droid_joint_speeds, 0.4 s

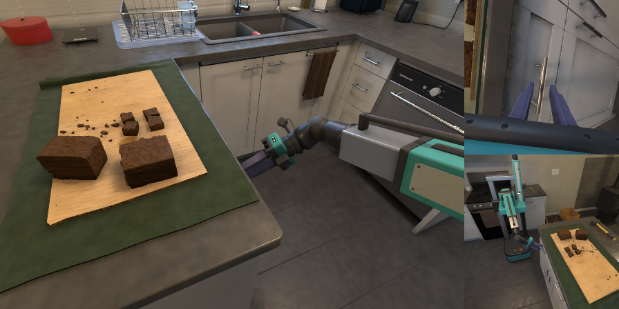R joints -5 72 118 60 -66 -13, 701 270 53, 17 81 -56, 0 -57 -82, 34. Torso joints 636. Camera 265 495 601, 66 -30 -68, -40 -92 2

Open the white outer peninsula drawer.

[-0.06, -0.04, 0.021, 0.02, 0.07, 0.00, 0.73, 0.000]
